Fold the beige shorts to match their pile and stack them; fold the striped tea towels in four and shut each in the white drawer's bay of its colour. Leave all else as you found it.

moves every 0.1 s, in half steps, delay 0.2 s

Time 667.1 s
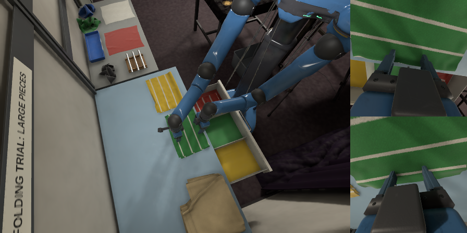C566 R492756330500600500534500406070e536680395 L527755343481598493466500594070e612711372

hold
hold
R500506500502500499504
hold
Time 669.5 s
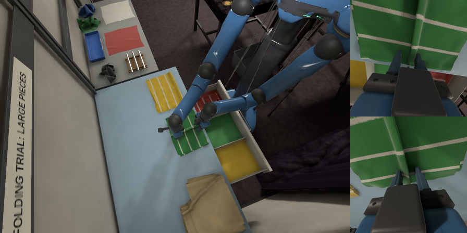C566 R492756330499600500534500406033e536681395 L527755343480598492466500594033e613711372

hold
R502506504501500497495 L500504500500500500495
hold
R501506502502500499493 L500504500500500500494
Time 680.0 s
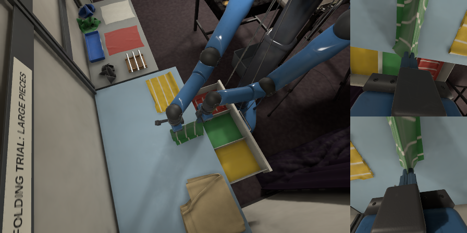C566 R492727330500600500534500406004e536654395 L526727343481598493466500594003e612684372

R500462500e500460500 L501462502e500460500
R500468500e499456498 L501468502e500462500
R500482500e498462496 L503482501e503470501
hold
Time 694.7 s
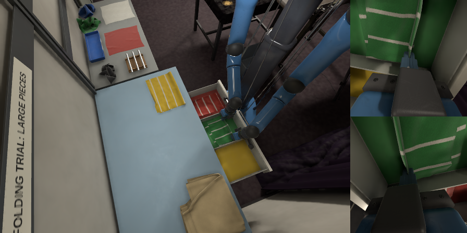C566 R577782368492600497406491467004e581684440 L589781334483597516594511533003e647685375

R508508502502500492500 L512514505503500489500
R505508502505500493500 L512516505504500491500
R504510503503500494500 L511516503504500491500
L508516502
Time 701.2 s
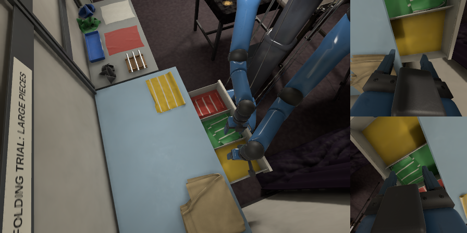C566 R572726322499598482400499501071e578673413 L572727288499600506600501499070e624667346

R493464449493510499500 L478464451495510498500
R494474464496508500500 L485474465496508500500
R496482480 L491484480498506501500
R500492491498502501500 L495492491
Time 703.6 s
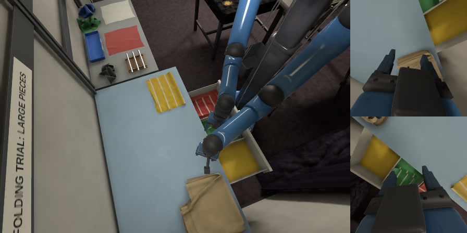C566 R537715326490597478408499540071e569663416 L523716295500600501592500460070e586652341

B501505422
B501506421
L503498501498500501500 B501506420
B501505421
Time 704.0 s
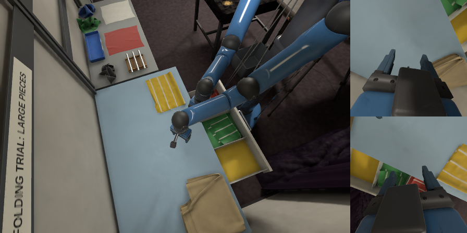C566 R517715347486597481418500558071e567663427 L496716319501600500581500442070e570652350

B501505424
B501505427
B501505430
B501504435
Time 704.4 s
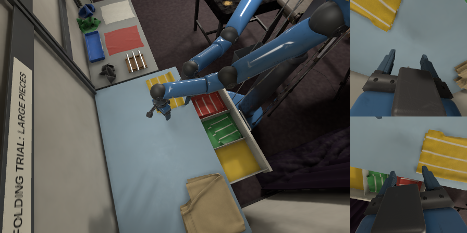C566 R500715376482597485435500576071e567663441 L473716354500600500565500424070e552652366

B501504441
B501504447
B500503455
B500502463
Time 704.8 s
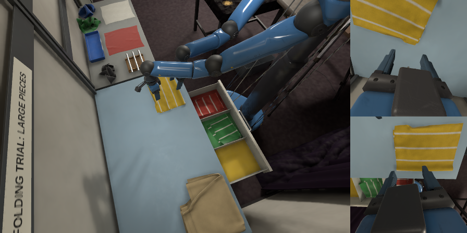C566 R491715403479597489451500587071e570663453 L460716387500600500548499412070e540652383

B500502471
B500502480
B500501489
hold
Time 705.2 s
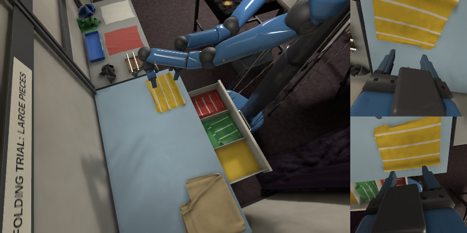C566 R488715419478597491462500593071e573663460 L456716407500600499537499407070e534653394

hold
hold
hold
hold
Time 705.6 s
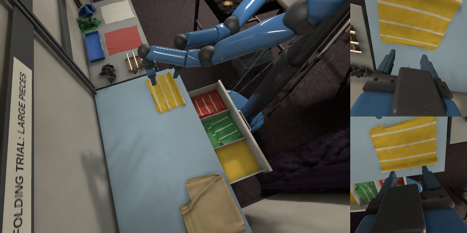C566 R488715422477597492464500593071e573663461 L455716410500600500535500406070e534653395

R500506500e500508500 L500506500e500506500
R500520500e500520500 L500520500e500520500
R500534500e500534500 L500534500e500534500
R500544500e500542500 L500544500e500540500
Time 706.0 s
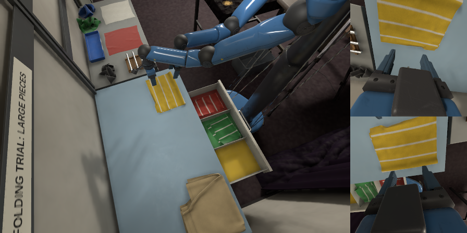C566 R488716422477597492464499593071e573664461 L455717410500600500535500406070e534653395

R500550500e500542500 L500550500e500542500
R500548500e500542500 L500548500e500540500
R500540500e500542500 L500540500e500540500
R502540499e500542500 L500538500e500542500
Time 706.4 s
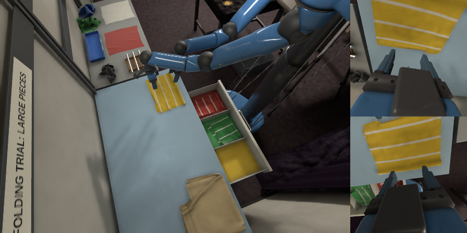C566 R488727422478597492464499593071e573672461 L455728410500600500535500406070e534661395

R502540499e500542500 L500540500e500542500
R501542502e500542500 L502542499e500542500
R501538502e500540500 L500538500e500542500
R500536500e500540500 L500536500e500542500
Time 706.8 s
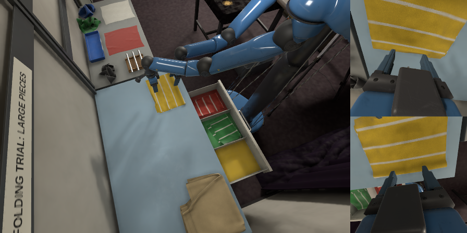C566 R488736422477597492464499593071e573682461 L455737410500600500535500406070e533671395

R500526500e500540500 L501528502e500542500
R502514499e500524500 L503514501e502526499
hold
L500498500
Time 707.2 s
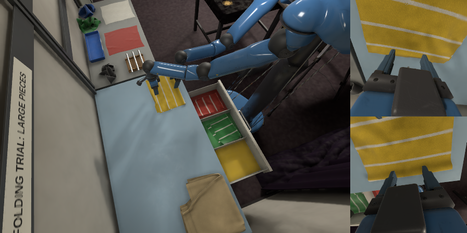C566 R488743422478597492464500593071e573692461 L455744410500600500535500406070e534681395

hold
R500500500
hold
R500504500 L500504500
R500510500 L501510497
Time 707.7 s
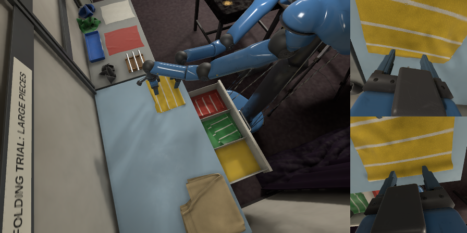C566 R488743422477597492464499593071e573691461 L455744410500600500535500406070e534681395

R500516500 L501514497
R499518498 L503518496
R499520498 L501522497
R499522498 L501524497500498500500
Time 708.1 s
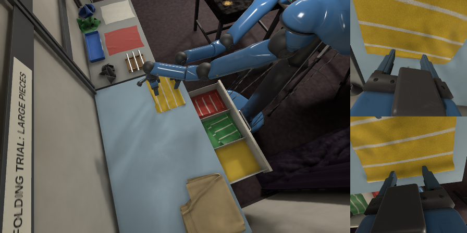C566 R488746422478597492464499593071e573691461 L455747410500600500535500406070e534681395

R499522498 L501522497
R499522498 L501520497
R499520498 L500518496
R499516498 L501516497
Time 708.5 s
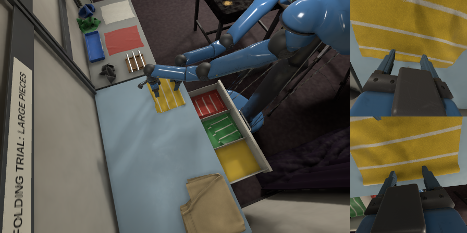C566 R487750421478597492464499593071e573691460 L456751409500600500536500407070e533680395

R499512498 L501512497
R500506500 L502506499
R500504500 L502504499
hold
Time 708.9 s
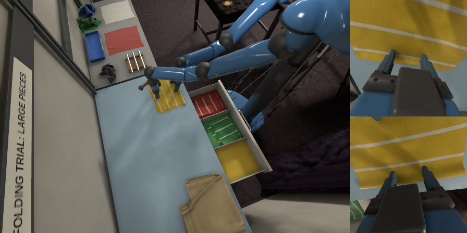C566 R487754421477597492464499593071e572690460 L455755408500600500536500407070e532679395

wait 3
R501498502
hold
R501500502
hold
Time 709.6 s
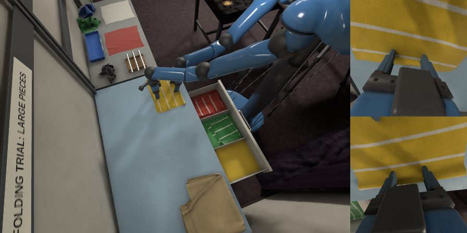C566 R487754421477597492464499593071e572690460 L456756408500600500536500407070e532679395

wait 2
R500500500 L500500500
R500502500 L500502500
L500502500
R500502500 L500502500
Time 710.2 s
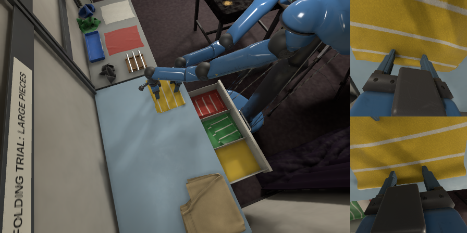C566 R487755421477597492464499593071e572690460 L456756408500600500536500407070e532679395

hold
R499504498500500500493 L500502500500500500493
L500504500
R500506500
R500506500500500500504
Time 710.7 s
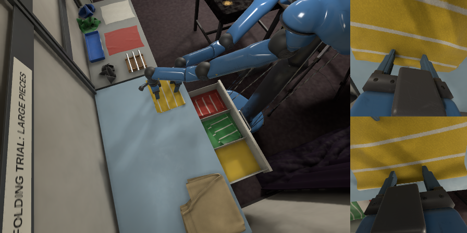C566 R487755421477597492464500593071e572690460 L456756408500600500536500407070e532679395

hold
hold
R501506502500500500495 L500504500500500500495
hold
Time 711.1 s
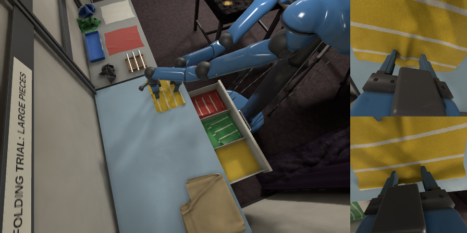C566 R487755421477597491464500593064e572690460 L456756408500600500536500407063e532679395

hold
hold
hold
L502506499
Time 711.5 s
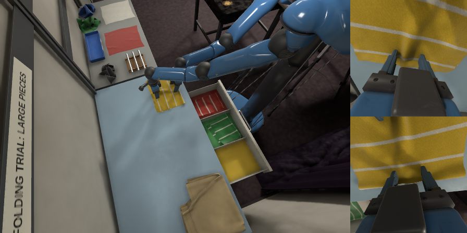C566 R487755421477597491464500593059e572690460 L456756408500600500536500407058e532679395

R501506502502500499495 L502506499502500499494
hold
L500504500499500498500
R501506502499500498500
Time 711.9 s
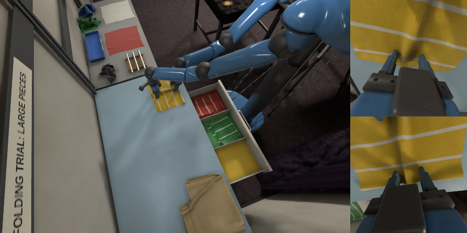C566 R487755421477597491464500593054e572690460 L456756408499600500536500407058e532679394

R501506502499500498494 L500506500500500500495
hold
R500506500500500500495 L502504499500500500495
hold
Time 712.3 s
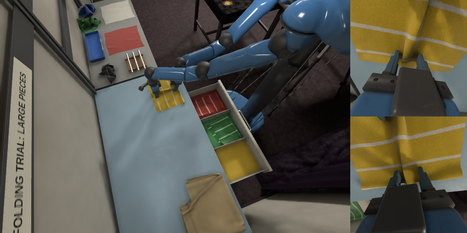C566 R487755421477597491464500593048e572690460 L455756408500600500536500407048e532679395

R501506502502500499494 L500504500501500497494
L500506500
R502506499500500500495 L500506500500500500495
L500504500
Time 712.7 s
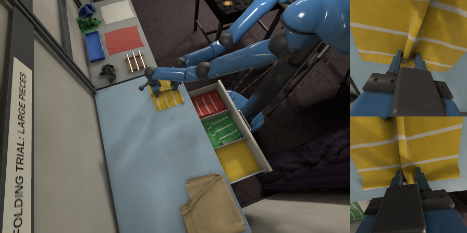C566 R487755421477597491464500593038e572690460 L456756408500600500536500407037e532678395

R501508502500500500494 L502504499500500500494
hold
R501506502501500497494 L500504500500500500495
hold
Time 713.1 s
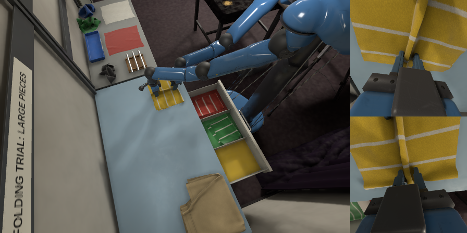C566 R487755421477597491464500593028e572690460 L456756408500600500536500407027e532679395

R501506502500500500494 L500506500499500498494
hold
R501508502500500500495 L500504500502500499494
hold
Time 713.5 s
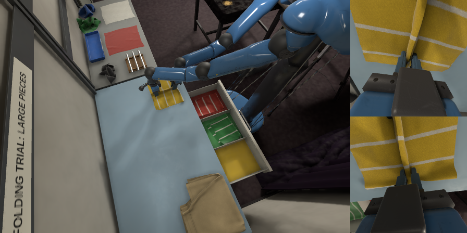C566 R487755421477597491464500593017e572690460 L455756408500600500536500407017e532678395

hold
hold
R503506501
L500504500500500500496
L500504500500500500509
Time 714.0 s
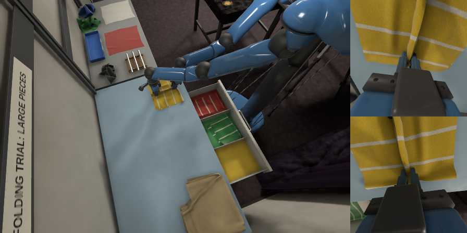C566 R487755421477597491464500593013e572690460 L456756408500600500536500407014e532678395

hold
hold
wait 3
R501506502502500499493 L502504499500500500490
R501506502502500499493
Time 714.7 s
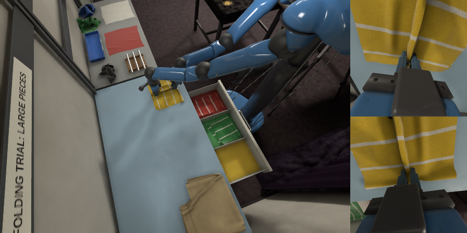C566 R487755421477597491464500593013e572690460 L455756408500600500536500407014e532679395

R503506501499500498493 L500504500
R503506501499500498494
R501508502502500499495
R501508502502500499495
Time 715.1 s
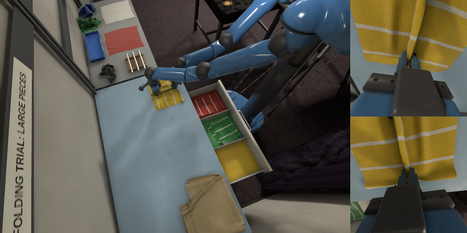C566 R487755421477597491464500593010e572690460 L456756408500600500536500407014e532679395

R501506502500500500495
hold
L500504500499500498495
L500504500500500500495
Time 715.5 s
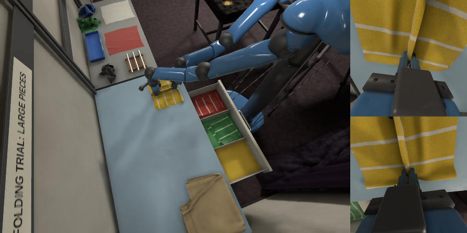C566 R487755421477597491464500593010e572690460 L456756408500600500536500407010e532679395

L500504500500500500495
L500504500
hold
hold
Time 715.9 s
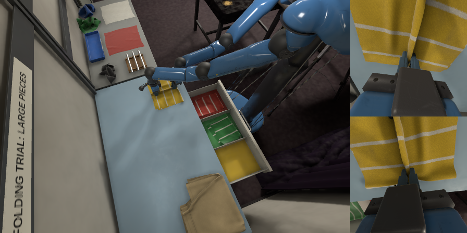C566 R487755421477597491464500593010e572690460 L456756408500600500536500407011e532679395

hold
hold
R498500501500500500500 L498500501
hold
L500502500
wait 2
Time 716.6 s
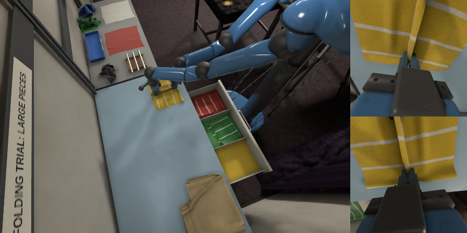C566 R486755421477597491464500593010e572690460 L455756408500600500536500407010e532678395

hold
R500502500500500500510 L500502500500500500510
R500502500500500500503 L500502500500500500503
R500502500500500500495 L500502500500500500495
R500502500500500500495 L500502500500500500495
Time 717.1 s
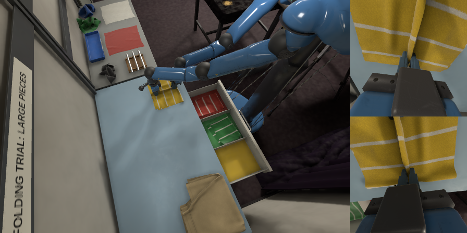C566 R486755421477597491464501593010e572690460 L455756408500600500536500407010e532679395

R500500500500500500490 L500500500500500500490
R500500500500500500491 L500500500500500500494
R500500500500500500495 L500502500500500500495
R500500500500500500494 L500502500500500500494
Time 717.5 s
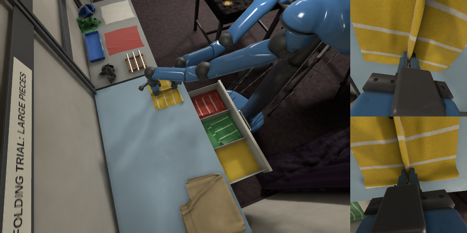C566 R487755421477597491464501593012e572690460 L455756408500600500536500407010e532679395

R500500500500500500495 L500500500500500500494
R500500500500500500495 L500500500500500500495
R500500500500500500495 L500502500500500500495
L500502500500500500495
L500500500500500500495
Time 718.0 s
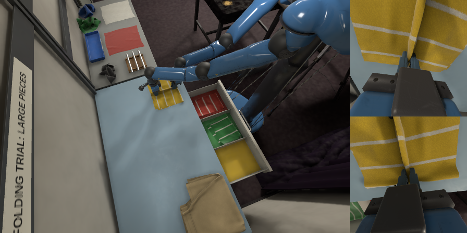C566 R487755421477597490464501593011e572690460 L455756408500600500536500407011e532679395

L500500500500500500495
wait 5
R500498500
R500486500e499486498 L500488500e498484501
R500472500e499468498 L500472500e498468501
R500462500e499458498 L500460500e498458501
